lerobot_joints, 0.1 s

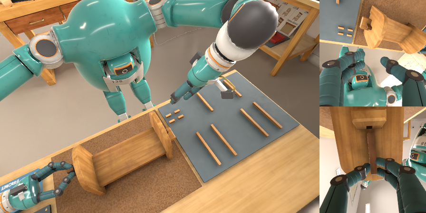R joints 69 86 -66 74 -2 86 -22, 479 -308 926, -7 98 -18, -100 -6 2, 5, tips 0 -10 145, 12 12 146, -12 12 146. L joints 117 54 -58 76 -55 103 -15, 500 80 1083, -30 -38 -88, 32 -90 28, 30, tips 0 24 145, 12 -23 146, -12 -23 146. Torso joints 402. Base. Camera 742 -77 1445, -54 21 -81, 45 89 -8
{"right_j1.pos": 69.2, "right_j2.pos": 86.3, "right_j3.pos": -66.4, "right_j4.pos": 74.2, "right_j5.pos": -1.9, "right_j6.pos": 85.7, "right_j7.pos": -22.0, "right_grip.pos": 4, "right_thumb_x.pos": 0.0, "right_thumb_y.pos": -10.5, "right_thumb_z.pos": 145.0, "right_index_x.pos": 11.5, "right_index_y.pos": 12.0, "right_index_z.pos": 146.4, "right_middle_x.pos": -11.5, "right_middle_y.pos": 12.1, "right_middle_z.pos": 146.1, "left_j1.pos": 116.6, "left_j2.pos": 54.5, "left_j3.pos": -58.5, "left_j4.pos": 75.9, "left_j5.pos": -55.0, "left_j6.pos": 103.2, "left_j7.pos": -14.7, "left_grip.pos": 23, "left_thumb_x.pos": 0.0, "left_thumb_y.pos": 23.9, "left_thumb_z.pos": 145.3, "left_index_x.pos": 11.5, "left_index_y.pos": -23.0, "left_index_z.pos": 146.5, "left_middle_x.pos": -11.5, "left_middle_y.pos": -22.6, "left_middle_z.pos": 146.4, "t1.pos": 401.9, "forward.pos": 0.0, "left.pos": 0.0, "turn_left.pos": 0.0}

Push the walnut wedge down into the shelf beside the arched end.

{"right_j1.pos": 69.5, "right_j2.pos": 85.1, "right_j3.pos": -66.4, "right_j4.pos": 73.6, "right_j5.pos": -2.4, "right_j6.pos": 86.0, "right_j7.pos": -21.7, "right_grip.pos": 0, "right_thumb_x.pos": 0.0, "right_thumb_y.pos": 18.3, "right_thumb_z.pos": 127.2, "right_index_x.pos": 11.5, "right_index_y.pos": -12.4, "right_index_z.pos": 133.7, "right_middle_x.pos": -11.5, "right_middle_y.pos": -11.8, "right_middle_z.pos": 134.1, "left_j1.pos": 116.6, "left_j2.pos": 54.4, "left_j3.pos": -58.5, "left_j4.pos": 75.9, "left_j5.pos": -55.0, "left_j6.pos": 103.3, "left_j7.pos": -14.8, "left_grip.pos": 23, "left_thumb_x.pos": 0.0, "left_thumb_y.pos": 24.2, "left_thumb_z.pos": 145.2, "left_index_x.pos": 11.5, "left_index_y.pos": -23.1, "left_index_z.pos": 146.4, "left_middle_x.pos": -11.5, "left_middle_y.pos": -22.5, "left_middle_z.pos": 146.3, "t1.pos": 401.9, "forward.pos": 0.0, "left.pos": 0.1, "turn_left.pos": 0.0}
